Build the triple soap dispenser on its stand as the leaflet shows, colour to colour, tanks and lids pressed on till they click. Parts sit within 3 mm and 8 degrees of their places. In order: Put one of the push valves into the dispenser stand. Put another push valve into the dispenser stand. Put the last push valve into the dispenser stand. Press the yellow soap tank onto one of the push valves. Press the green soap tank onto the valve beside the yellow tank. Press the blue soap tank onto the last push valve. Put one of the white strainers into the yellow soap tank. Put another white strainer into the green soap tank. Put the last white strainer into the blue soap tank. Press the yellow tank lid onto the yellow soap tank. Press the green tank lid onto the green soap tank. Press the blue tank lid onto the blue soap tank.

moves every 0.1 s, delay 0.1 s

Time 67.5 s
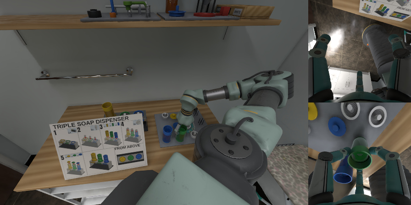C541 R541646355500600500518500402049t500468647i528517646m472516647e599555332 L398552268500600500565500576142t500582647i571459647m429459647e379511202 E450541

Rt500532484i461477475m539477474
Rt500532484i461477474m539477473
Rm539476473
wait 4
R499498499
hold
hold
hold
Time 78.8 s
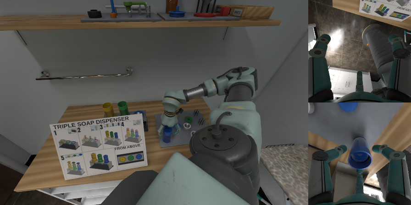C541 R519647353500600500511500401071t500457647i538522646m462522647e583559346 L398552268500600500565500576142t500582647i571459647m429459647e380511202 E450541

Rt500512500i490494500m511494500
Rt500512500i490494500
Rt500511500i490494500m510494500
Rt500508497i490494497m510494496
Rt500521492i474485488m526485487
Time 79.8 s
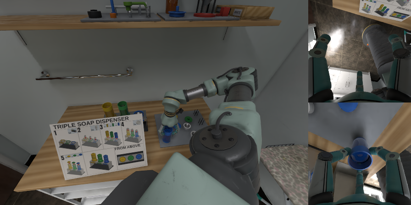C541 R519647353500600500511500401048t500469646i528517646m473516646e583559346 L398552268500600500565500576142t500582647i571459647m429459647e379511202 E450541

Rm539478474
R500497499
R500489499
R499479499
R497463501
R493451505
R485445512i460475472
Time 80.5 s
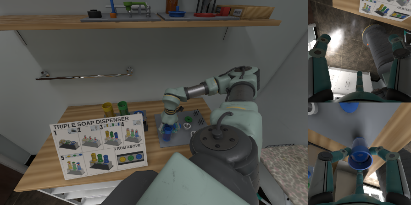C541 R519641353500600500511500401048t500469646i529517646m473516646e584557345 L398552268500600500565500576142t500582647i571459647m429459647e379511202 E450541

R477447519
R468454526
R462462531e462504524
R456470534e454502527
R453476535
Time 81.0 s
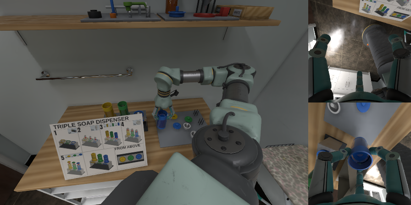C541 R508621363499600500511500401048t500469646i529517646m473516646e578557350 L398552268500600500565500576142t500582647i571459647m429459647e379511202 E450541

R450481533
R449484530
R450488527
R454492523
R461496519
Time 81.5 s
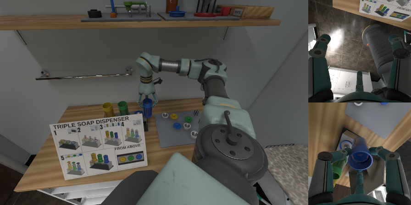C541 R487613377500600499511499401048t500469646i529517646m473516646e556557360 L398552267500600500565500576142t500582647i571459647m429459647e380510201 E450541

R468499514i461474472
R478502509
R487504505
R494504501
R498503499
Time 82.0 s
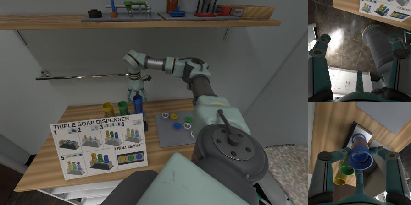C541 R474613384500600500511500401048t500469646i529517646m473516646e542557362 L398552267500600500565500576142t500582647i571459647m429459647e380510201 E450541

hold
hold
hold
R500503499
R501508499
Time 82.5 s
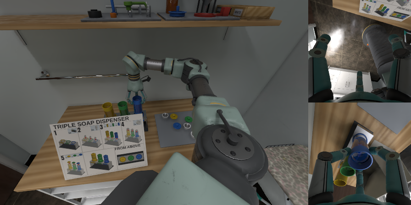C541 R474614384500600500511500401048t500469646i529517646m473516646e541558363 L398552267500600500565500576142t500582647i571459647m429459647e380510201 E450541

R501512498
R500513498
R500513498
R500513498
R500511498
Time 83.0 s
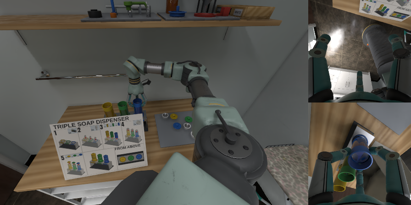C541 R474620384500600500511500401048t500469646i529517646m473516646e541560362 L398552267500600500565500576142t500582647i571459647m429459647e380511201 E450541

R500510498
R500508499
R501509499
R501511499
R501512499
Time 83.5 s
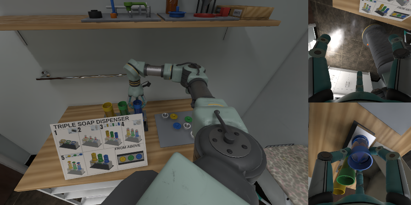C541 R473623385499600500511501401048t500469646i529517645m473516645e541562363 L398552268500600500565500576142t500582647i571459647m429459647e380511202 E450541

R502512499i460477475
hold
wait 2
R501506499
R500502499
R500499499500500500500
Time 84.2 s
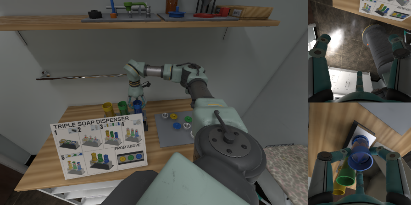C541 R473623385499600501511501401048t500469645i529517645m473516645e540563363 L398552268500600500565500576142t500582647i571459647m429459647e380511203 E450541

R500497499t500525489i468481483m530481483
Rt500509497i488493496m511493496
Rt500499500i500500501m499500500
Rt500498500i501500500m499501500
Rt500497500i502501500m498501500
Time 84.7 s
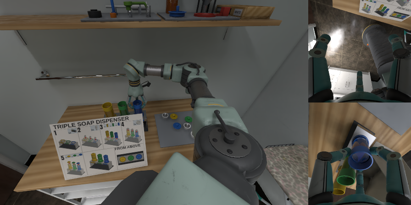C541 R473623384499600500511500401051t500468645i530518646m472517646e541562362 L398552268500600500565500576142t500582647i571459647m429459647e380510202 E450541

Rt500496500i502501500m497501500
Rt500494500i504502500m494503500
Rt500495501i505502500m494502500
Rt500496501i503501500
Ri501500500m498500501
